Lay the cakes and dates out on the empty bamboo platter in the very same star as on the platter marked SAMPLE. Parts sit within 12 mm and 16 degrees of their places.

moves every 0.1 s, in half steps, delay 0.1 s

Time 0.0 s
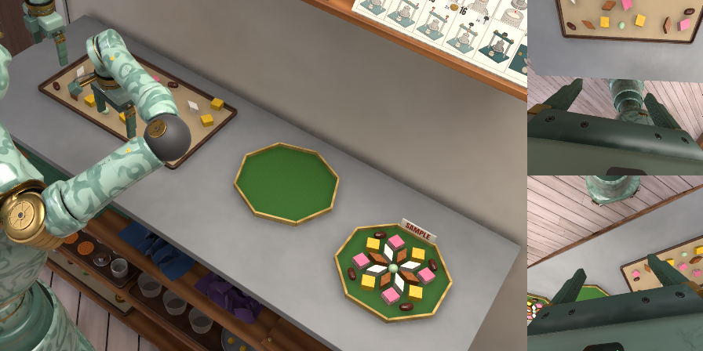C547 R429770536501600500430500571110e468720474 L380764590501600499570499429110e311725605

hold
R499500498 L499498498 E490501
E467502
E442504
L500500500 E430505
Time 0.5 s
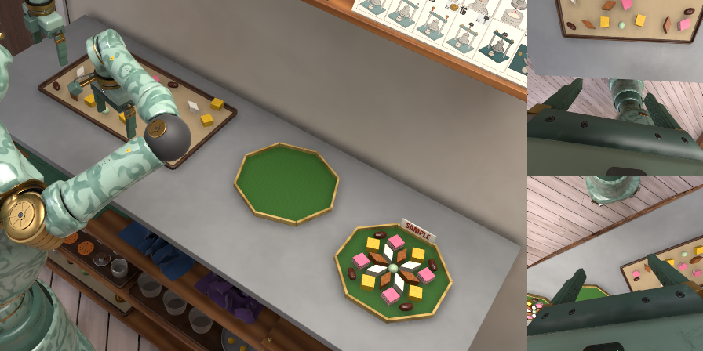C547 R429770536501600500430500571110e468720474 L380764590501600499570499429110e311725605

E439505
hold
hold
hold
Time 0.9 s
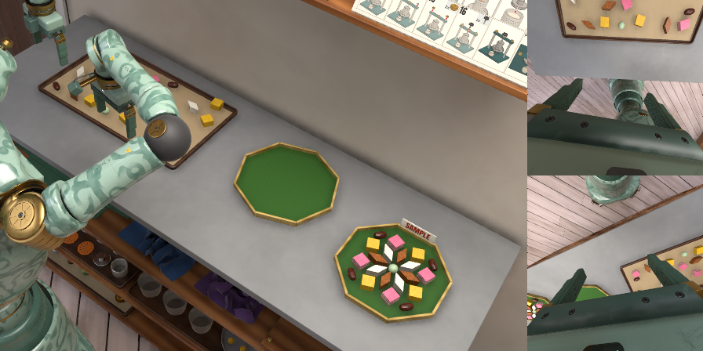C547 R429770536501600500430500571110e468720474 L380764590501600499570499429110e311725605

hold
hold
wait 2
R501502513500522500495 L506504509502500501495
R503508528500548500485 L516512523502500501485
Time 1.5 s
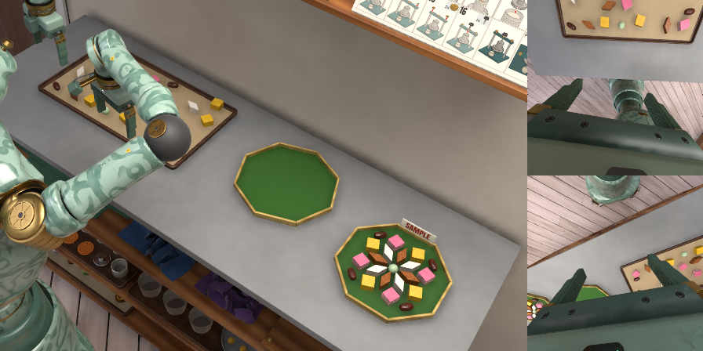C547 R429770536501600500431500573110e468720474 L380764590501600500570499429110e311725605

R504514541499572502500 L525520538500502500500
R504516551500586500490 L531522544500502500490
R507518555500594500500 L532524545
R507518555501596498491 L534524547500502500490
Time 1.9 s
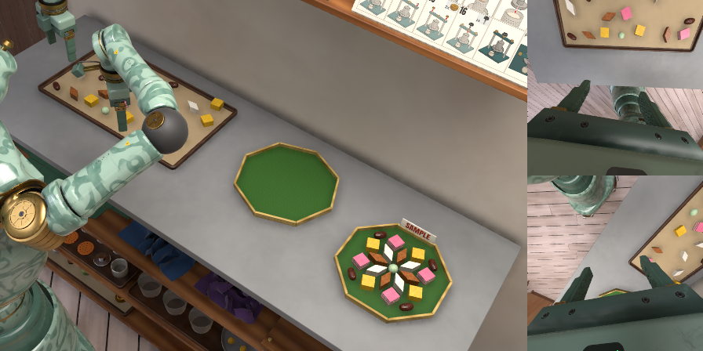C547 R430773546500600499481501598085e466722481 L386769599500600500570500428085e315728607

R506518557501596498500 L534524549
R506518557501596498490 L533524548503502499490
R505518554501596498500 L534524547
R505516554503596499491 L534524547501502498491
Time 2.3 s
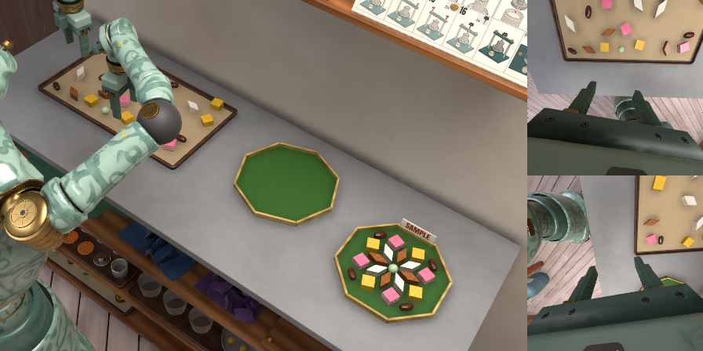C547 R432778558500600499552501586066e462726491 L393774609499600500568500427065e322732608

R506518557503596499500 L534524547
R506518557501596498490 L533524548501502498490
R506518557500596500500 L536524548
R506518557501596498490 L536524548501502498490
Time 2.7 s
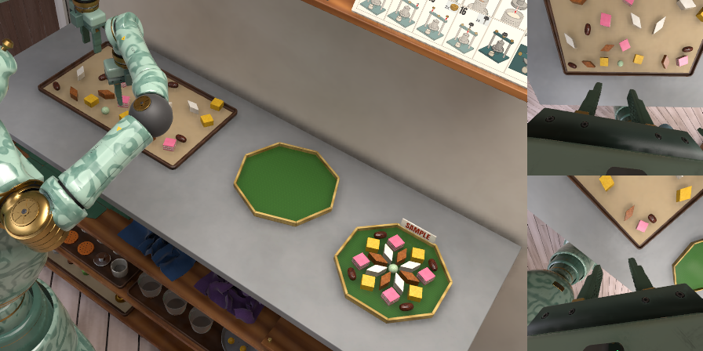C547 R433782570500600499596500529047e456730500 L401780620500600499568500426046e330737609

R507518555501596498500 L534522547
R505516554501594498495 L532522545503502499495
R504514544501578498500 L528518538
R504510534501556498500 L520514528
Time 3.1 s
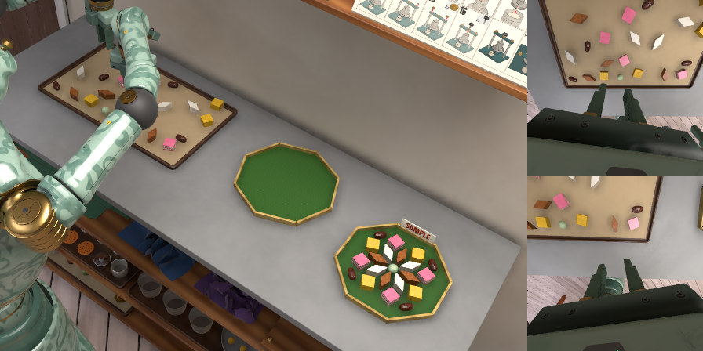C547 R434786582500600499591500459032e447735510 L408785630499600500567500425031e340741608

R502504518503530499500 L510506514
R499500504503510499500
hold
hold
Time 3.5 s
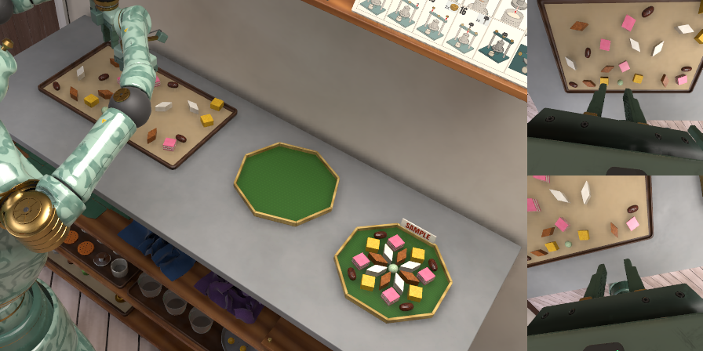C547 R434787586500600500582500442032e443738514 L410787633500600500567500425031e344743608

hold
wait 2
R498496499 L499496497
hold
hold
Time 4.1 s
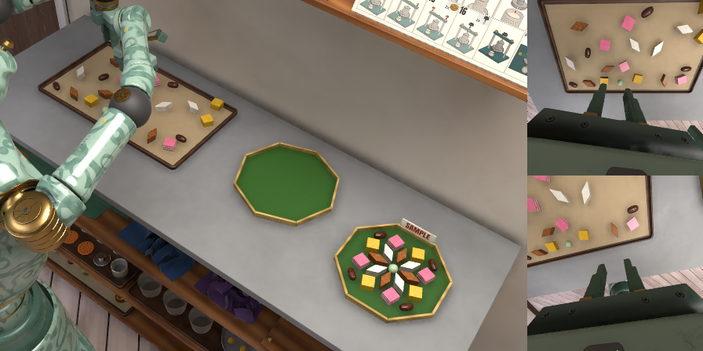C547 R434786586500600500582500442032e443737513 L410786633500600500567500425031e343743608

hold
R500504500 L500504500
R500514500e505514503 L500516500e501520506
R500530500e512526503 L502530501497500501500e501534510
R502544501e517534504 L502544501e499542516
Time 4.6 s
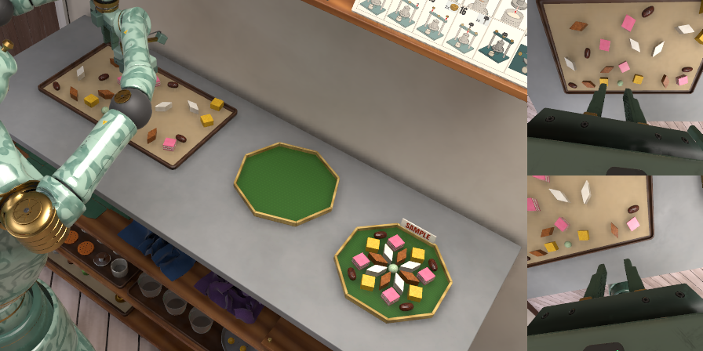C547 R434789586500600500582500442032e444739514 L410789633500600500566500425031e343744608

R502552501499500502500e521538504 L502554501e495550518
R501548498e521538504 L500548500e495548518
R499538497e518534505 L498538499e496538517
R498534499e517532504 L498532499e496534514
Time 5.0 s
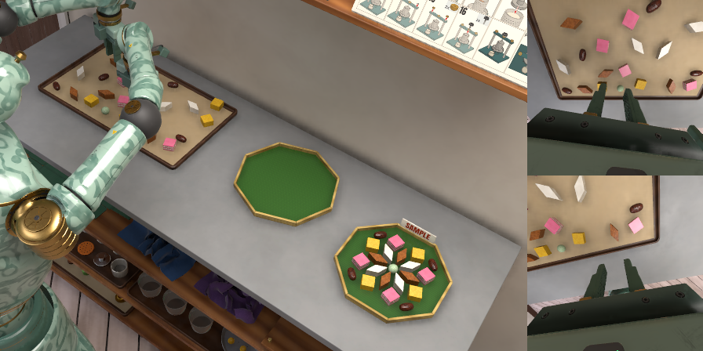C547 R435800586499600500582500443032e448747515 L411800634500600499567500425031e343755612

R498532499e516530506 L498532499e498534513
R500530500e516528506 L500530500e498530513
R501532498e518530505 L500534500e498534513
R499532497e517530504 L498534499e497534515
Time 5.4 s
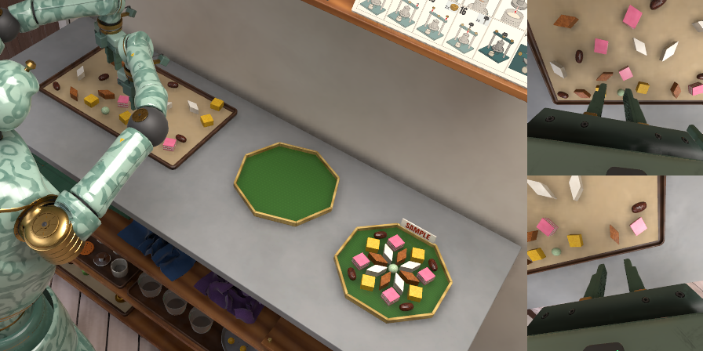C547 R435808586499600500582500443032e452753515 L411807634500600499567500425031e342762615

R498530499e516528506 L498530499e497530512
R497530498e516528506 L498530499e497530512
R498532499e516528506 L499530497e497530512
R499530497e516528506 L499528497e497530512
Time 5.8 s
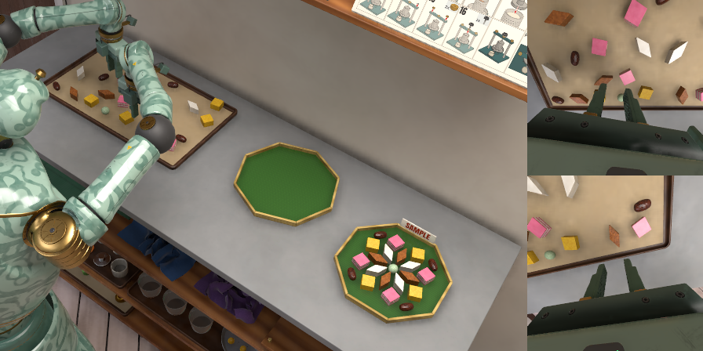C547 R435815586499600500582501442032e456760516 L410815634500600499567500425031e341769617

R498524496e514522504 L497522498e495526511
R497512498501500498500e512516503 L497512498501500498500e495518511
R497500498 L498502496
hold
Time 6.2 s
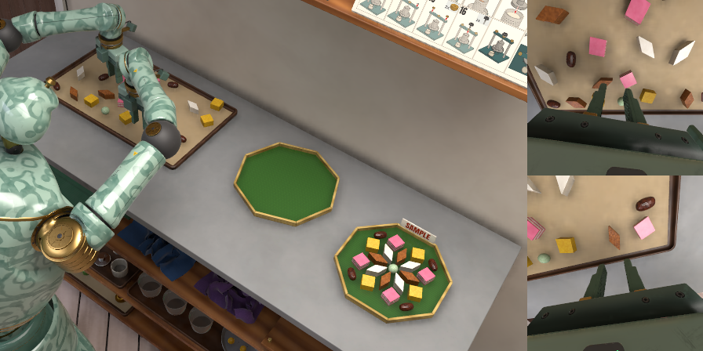C547 R434819586500600500582500443032e459765517 L410819633500600500567500425031e340775620

R499496497
L498500499
hold
B501500503
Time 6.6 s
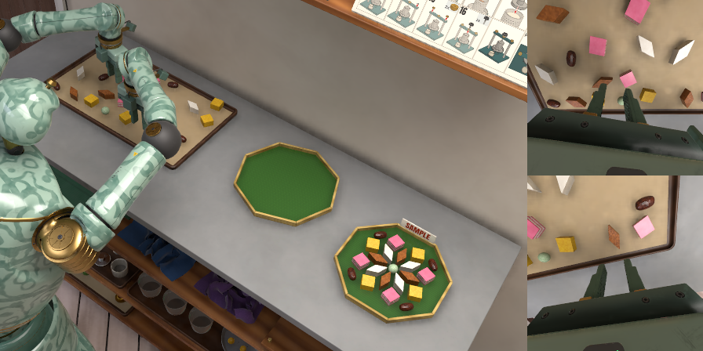C547 R434819585500600500582500442032e459765517 L410819633501600500567500425031e340774620

B503499513
B506497529
B509495545
B512494556
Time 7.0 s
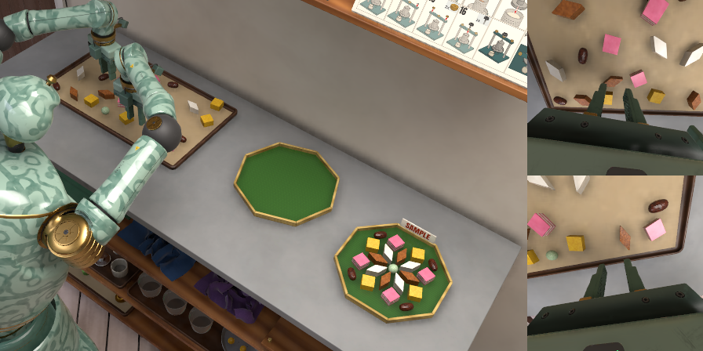C547 R429819591500600500585500448032e458765522 L402819637500600500571500430031e335775620

B514494563
B514494565
B513494562
B511494552
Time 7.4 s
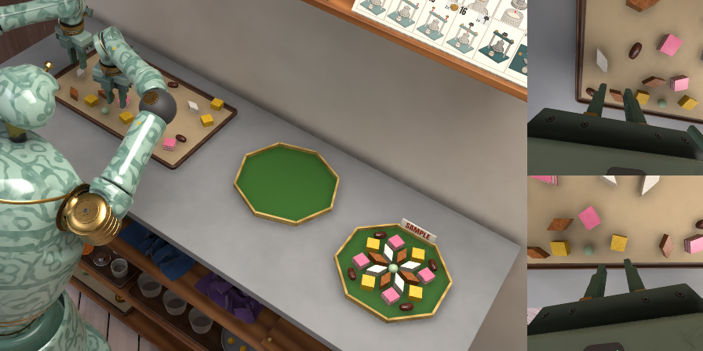C547 R412819608500600500594500465032e454765544 L377819648501600500583499444031e314775618

B508496538
B505498521
hold
hold
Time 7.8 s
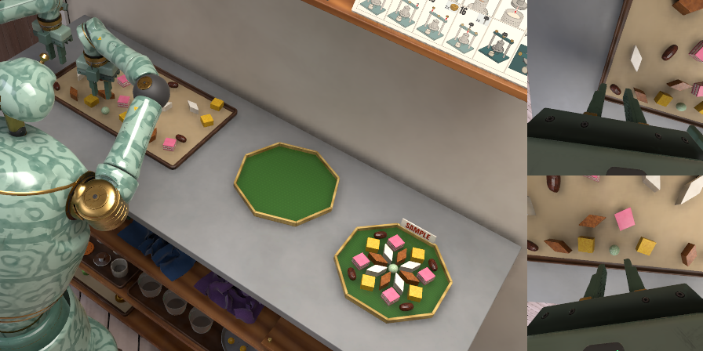C547 R402819614500600500596500474032e449765558 L363819651501600500588499452031e301775615

hold
hold
hold
hold
R500530503
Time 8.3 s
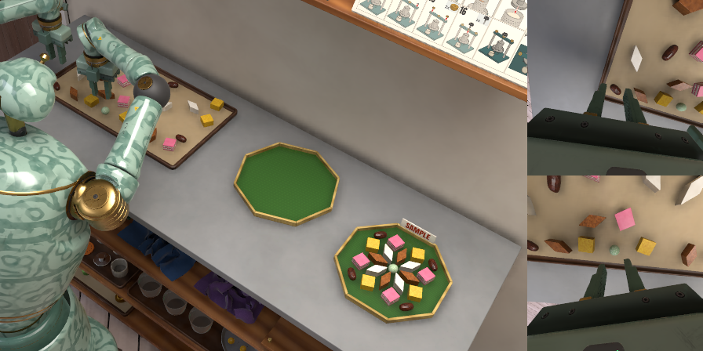C547 R402819614500600500596500474032e449765558 L363819651501600500588500452031e302775615

R500560507
R502558506
R501536502
R500516500
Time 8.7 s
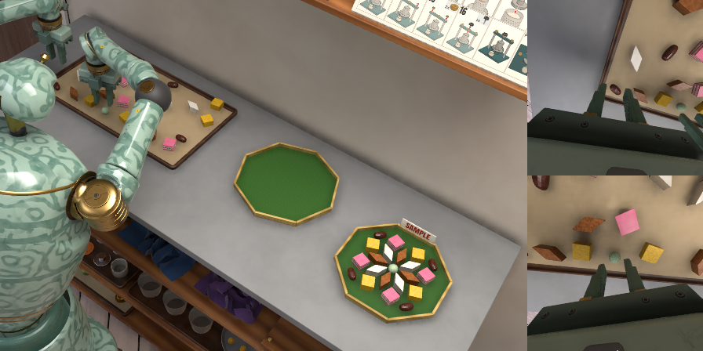C547 R403829616500600500596500474032e449771560 L363819651500600500588500452031e302775615

R500504500
hold
hold
hold
R499514498
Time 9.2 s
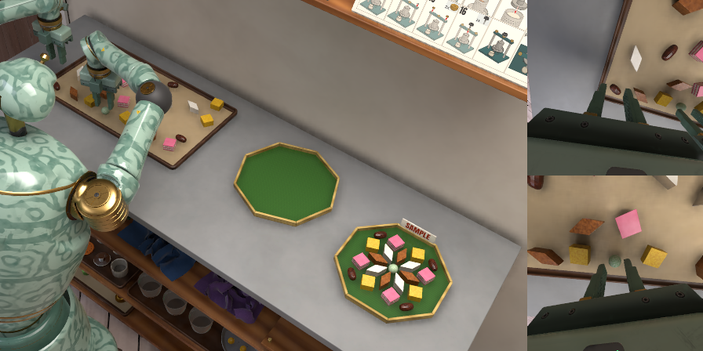C547 R403831616500600500596500474032e449772560 L363819651500600500588500452031e302775615

R498528497
R499528498
R499516498
R499506498
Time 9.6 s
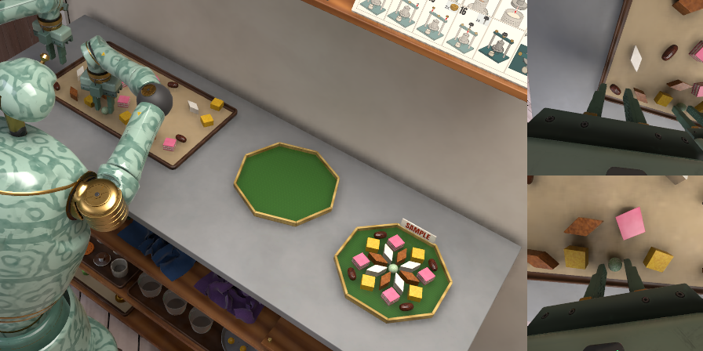C547 R402835616500600500596500474032e450774561 L363819651500600500588500452031e302775615

hold
hold
R500500500500500500497
hold
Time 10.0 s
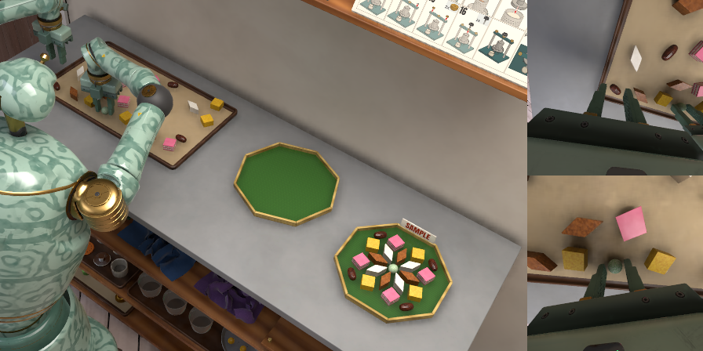C547 R402836616500600500596500474032e450775561 L363819651500600500588500452031e302775615

R499500498500500500497
hold
R499498498500500500497
hold
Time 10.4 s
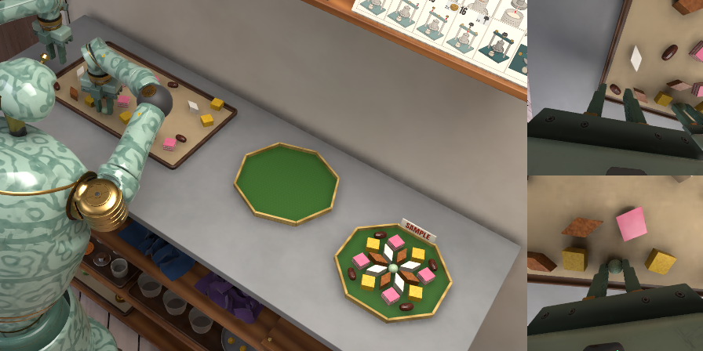C547 R402836616500600500596500474023e450775561 L363819651500600500588500452031e302775615

R502498499500500500497
hold
hold
R499498498502500499497
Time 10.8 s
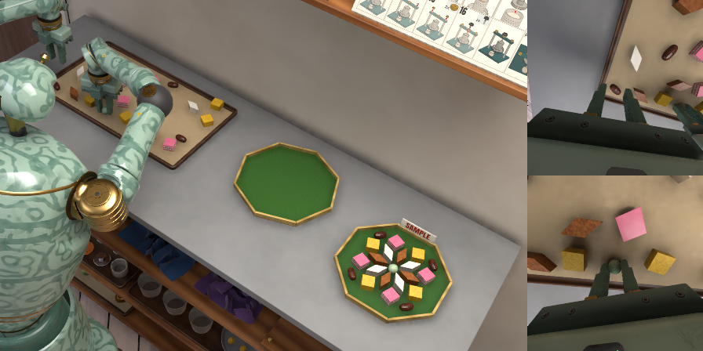C547 R403836616500600500596500474021e450775561 L363819651500600500588500452031e302775615

hold
hold
R499500498500500500497
hold
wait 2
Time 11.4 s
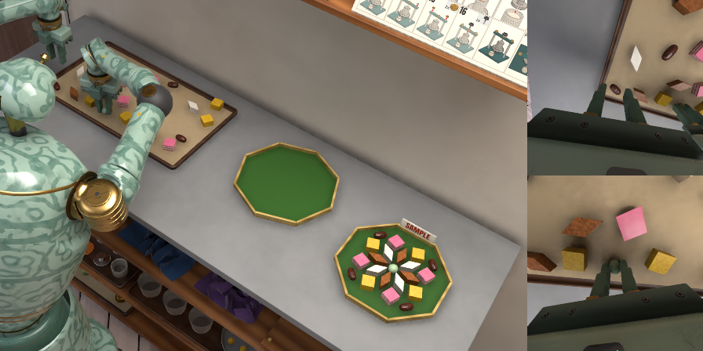C547 R402836616500600500596500474018e450775561 L363819651500600500588500452031e302775615

hold
R499478498
R500454500
R505438496
R517434490500502500500 L502498499
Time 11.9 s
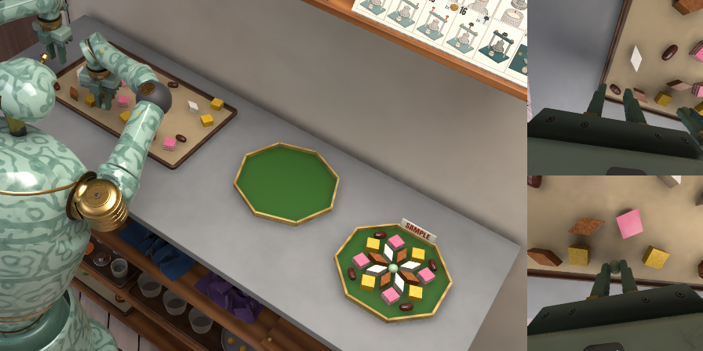C547 R403828616500600500596500474018e449770560 L363819651501600500588499452031e302775615

R548444477500506500500 L506498501
R578460464498510501500 L507498502
R601480452498514501500 L510500503
R614494445499516498500 L510500503
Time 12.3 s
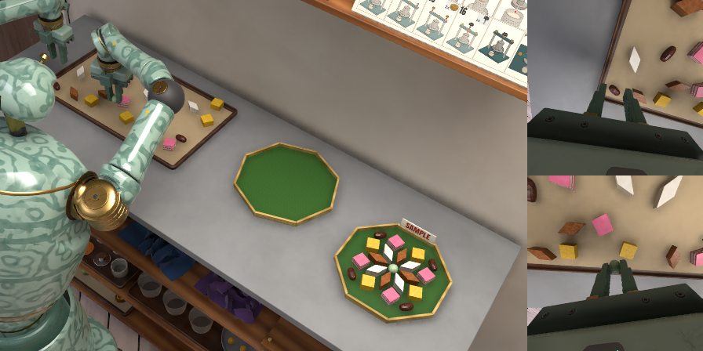C547 R418820609500600501594500467018e463764551 L365819652500600500588499452031e303775615

R622498442499516498500 L510498503
R622500442497516500500 L510498503
R622500442497518500500 L511500504
R620500444499518498500 L511500504
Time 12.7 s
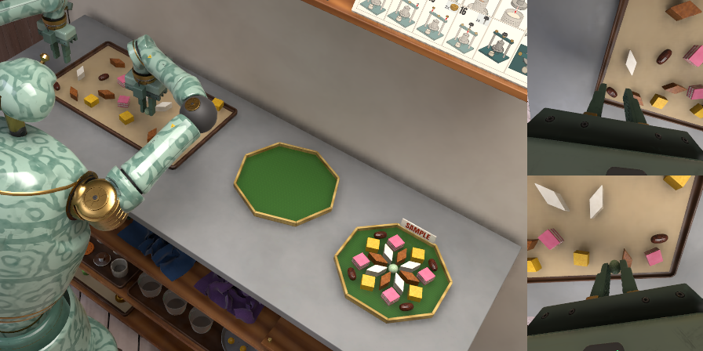C547 R441819598500600500590500457018e479764539 L367819653500600500588500452031e305775615

R622500442499516498500 L510498503
R622500442499516498500 L510498503
R622500442499516498500 L510500503
R622500442497516500500 L509500506
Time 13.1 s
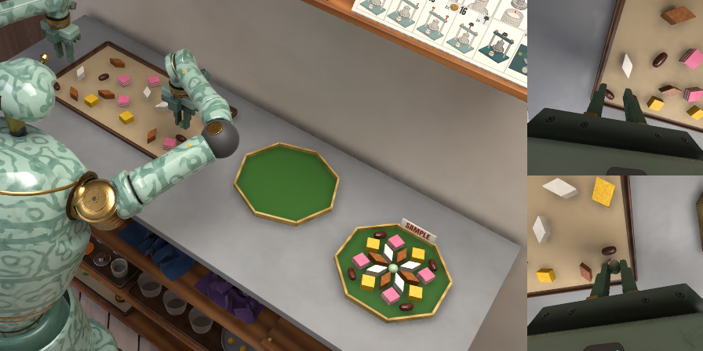C547 R471819585500600501583500445018e495766516 L369819654500600500588500452031e309775616

R623500444499516498500 L509498506
R623500444499518498500 L510498503
R623500441499518498500 L510500503
R622500442499516498500 L511500504
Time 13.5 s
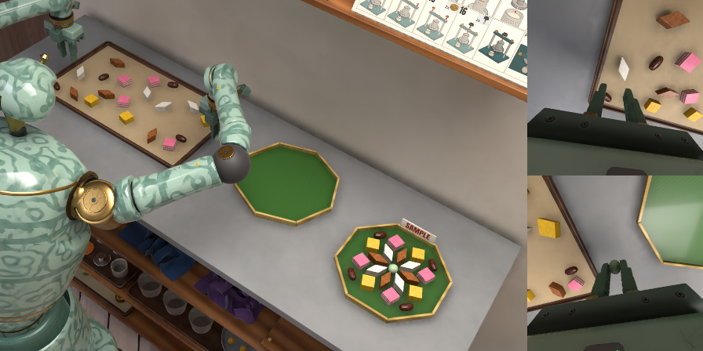C547 R494819575500600500576500436018e500768504 L371819655500600500588499452031e311775616

R622500442499516498500 L511498504
R624500443499516498500 L508498504
R623500444499516498500 L508500504
R618500445499516498500 L508500504
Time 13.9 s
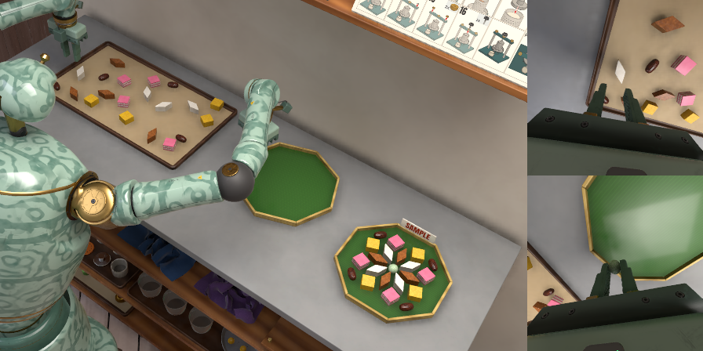C547 R520819563499600501568501427018e502771493 L374819656500600500588500452031e314775616

R599500452499514498500 L508500504
R574500465498510497500 L507498502
R542500479498506497500
hold
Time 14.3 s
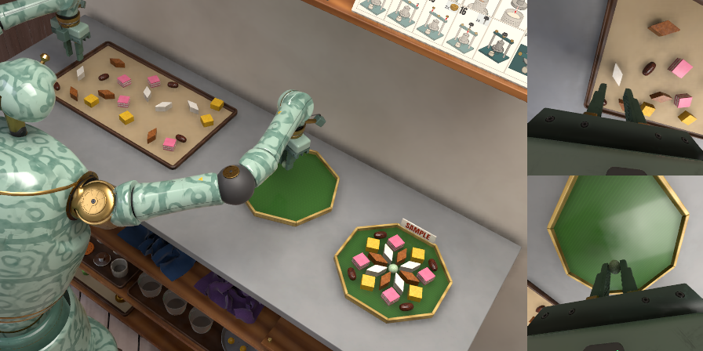C547 R539819554499600500561500421018e503772492 L375819657500600500588500452031e316775617

hold
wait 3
R500498500
L498500497
R500498500
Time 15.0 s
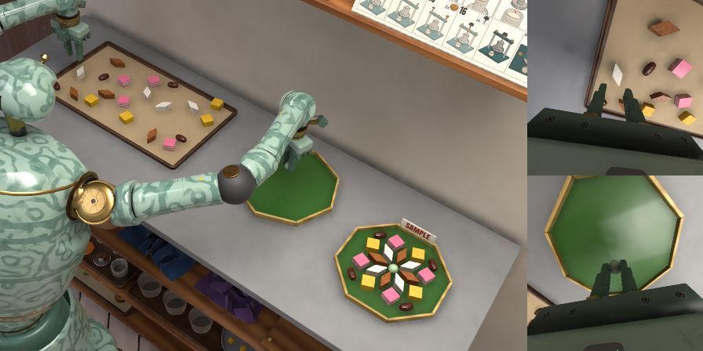C547 R540819554500600500561500421018e503772492 L375820657500600500588500452031e316775617

hold
R500498500
hold
E498500
E481500
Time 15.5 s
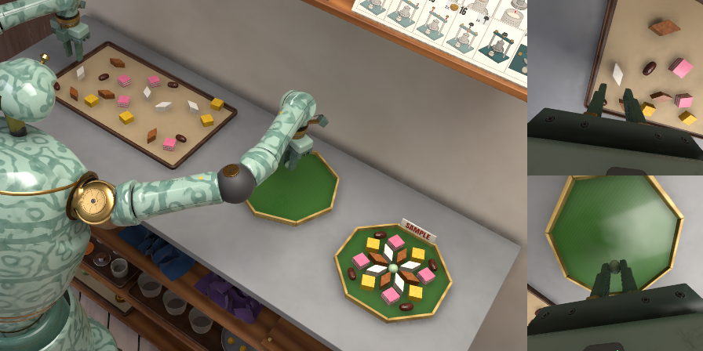C547 R540819554500600500561500421018e503772492 L375820657500600500588500452031e316775617

E452500
E422500
E404500
E408500
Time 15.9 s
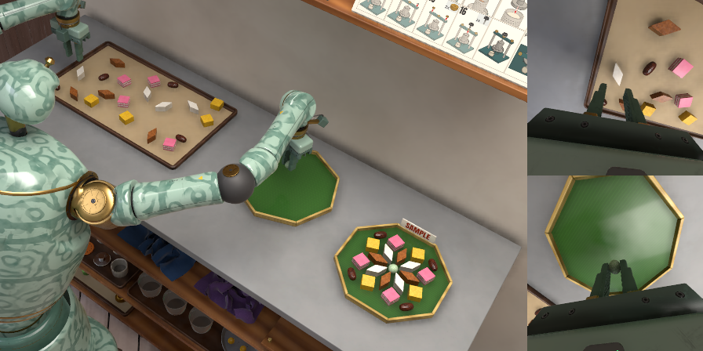C547 R540819554500600500561500421018e503772493 L375820657500600500588500452031e316775617

E432500
hold
hold
hold
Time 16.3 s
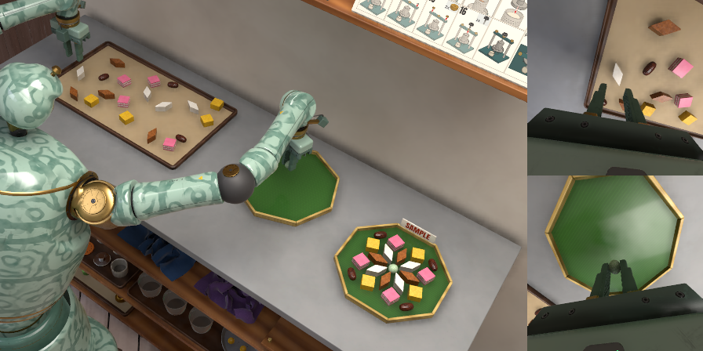C547 R540819554500600500561500421018e503772492 L375820657500600500588500452031e316775617

hold
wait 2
R501502498
R504522500502500501500
R506544501
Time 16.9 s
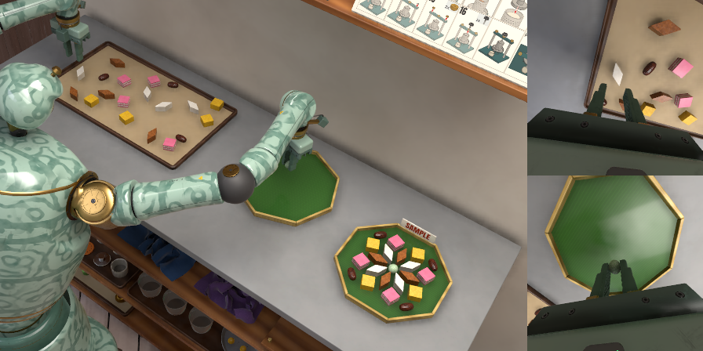C547 R540820554500600500561500421018e503773493 L375820657500600500588500452031e316775617

R505560498e504518495
R501558498
R499544497 L498498499
R499530497
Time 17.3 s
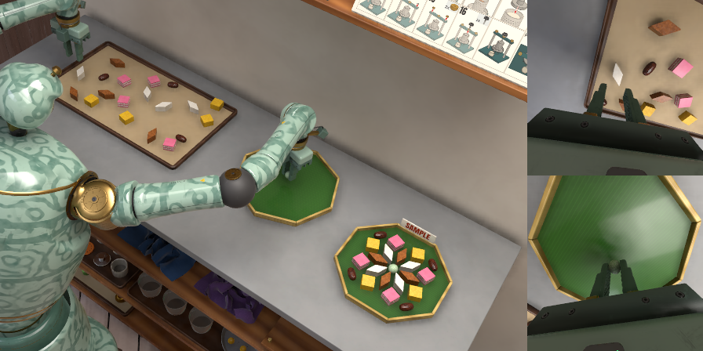C547 R541831554500600500561500421018e504776492 L375820657500600500588500452031e316775617

R500516500
R500506500501500498510
R498502499
hold
